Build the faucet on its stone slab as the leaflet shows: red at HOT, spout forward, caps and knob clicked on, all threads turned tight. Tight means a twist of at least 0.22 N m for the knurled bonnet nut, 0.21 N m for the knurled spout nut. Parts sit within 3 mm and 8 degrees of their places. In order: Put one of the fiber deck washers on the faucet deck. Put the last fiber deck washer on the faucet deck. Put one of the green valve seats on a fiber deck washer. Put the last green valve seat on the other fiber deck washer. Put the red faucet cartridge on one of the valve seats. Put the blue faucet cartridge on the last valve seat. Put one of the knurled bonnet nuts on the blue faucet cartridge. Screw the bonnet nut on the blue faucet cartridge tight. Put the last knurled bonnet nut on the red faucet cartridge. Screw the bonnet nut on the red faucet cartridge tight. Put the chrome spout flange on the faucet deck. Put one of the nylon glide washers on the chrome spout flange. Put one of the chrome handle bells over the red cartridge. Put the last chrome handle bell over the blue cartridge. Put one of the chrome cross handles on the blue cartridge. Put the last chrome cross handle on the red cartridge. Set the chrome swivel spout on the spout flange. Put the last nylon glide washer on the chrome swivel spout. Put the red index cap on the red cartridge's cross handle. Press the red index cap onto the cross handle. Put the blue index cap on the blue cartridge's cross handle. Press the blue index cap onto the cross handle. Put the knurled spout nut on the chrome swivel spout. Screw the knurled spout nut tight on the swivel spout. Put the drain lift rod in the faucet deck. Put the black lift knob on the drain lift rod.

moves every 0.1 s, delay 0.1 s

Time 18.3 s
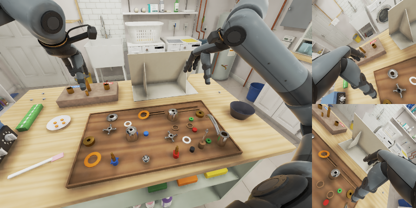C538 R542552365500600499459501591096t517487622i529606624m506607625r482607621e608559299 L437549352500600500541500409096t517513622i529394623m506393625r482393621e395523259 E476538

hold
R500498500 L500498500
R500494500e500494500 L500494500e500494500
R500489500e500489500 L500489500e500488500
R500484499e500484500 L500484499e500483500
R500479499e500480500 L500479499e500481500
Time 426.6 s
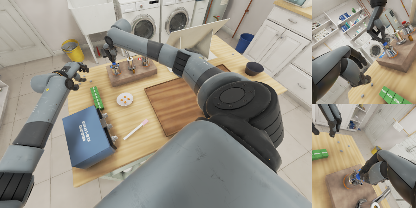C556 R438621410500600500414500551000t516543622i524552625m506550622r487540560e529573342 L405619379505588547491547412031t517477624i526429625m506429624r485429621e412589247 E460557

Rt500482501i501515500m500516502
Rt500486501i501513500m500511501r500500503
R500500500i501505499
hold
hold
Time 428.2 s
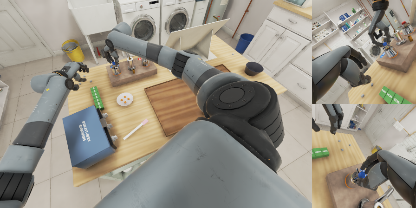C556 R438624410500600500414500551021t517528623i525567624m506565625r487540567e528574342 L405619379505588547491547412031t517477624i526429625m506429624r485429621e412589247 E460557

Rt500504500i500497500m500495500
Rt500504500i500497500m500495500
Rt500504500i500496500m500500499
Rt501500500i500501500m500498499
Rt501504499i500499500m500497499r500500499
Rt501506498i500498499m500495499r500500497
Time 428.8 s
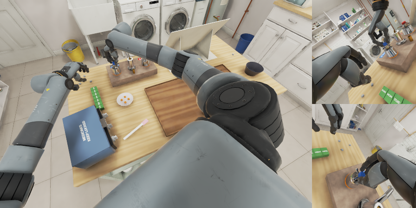C556 R438624410500600500414500551016t517531624i525565625m506562625r487540567e529574342 L405619379505588547491547412031t517477624i526429625m506429624r485429621e412589247 E460557

Ri500497499
R500497499t500506498i500496499m500495498r500500497
R500495499r500500497
Rt500506498r500500497
Rt500507498i500496499m500494498r500500497
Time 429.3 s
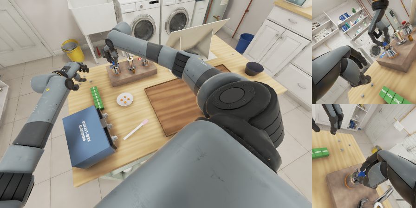C556 R438624410500600500414500551014t517533623i525564624m506561625r487540562e529574342 L405619379505588547491547412031t517477624i526429625m506429624r485429621e412589247 E460557

Rt501509498i500495499r500500497
hold
Rt501505499i500497499m500497499r500501498
Ri500499500m500496499
Rt500499500i500501500m500497499r500501500
Rt500495501i500503501m500502499r500500504
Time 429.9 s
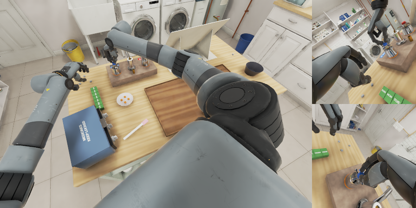C556 R438623410500600500414500551006t517538622i525561624m506560625r487541558e529574342 L405619379505588547491547412031t517477624i526429625m506429624r485429621e412589247 E460557

Rt500489502i501506501m500507500r500499507
Rt500488502i501507501m500509500r500499508
Rt500489501m500508500
Rt500495500m500504500
Rm500501500
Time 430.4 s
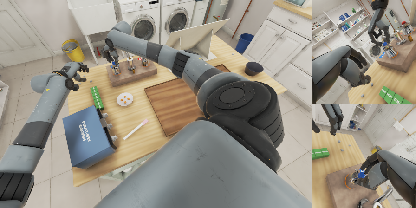C556 R438623410500600500414500551027t517525624i525568625m506569625r487540567e529574342 L405619379505588547491547412031t517477624i526429625m506429624r485429621e412589247 E460557

hold
R500501501
R499505501
R498505501t500505500i499494500m500495500
R499503501
Rt500505500i499494500m500495500
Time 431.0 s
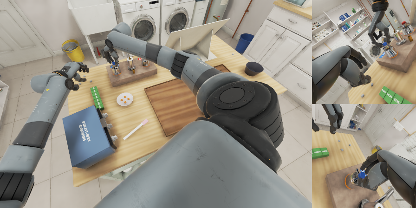C556 R437625410500600500414500551021t517528624i525565625m506565625r487540567e528574342 L405619379505588547491547412031t517477624i526429625m506429624r485429621e412589247 E460557

Rt500504500i499493500m500495500
Rt500499500i499494500m500495500
Ri500498499m500495500
Rt500502499i500496498m500499499
Rt500507499i500494498m500499499r500500499
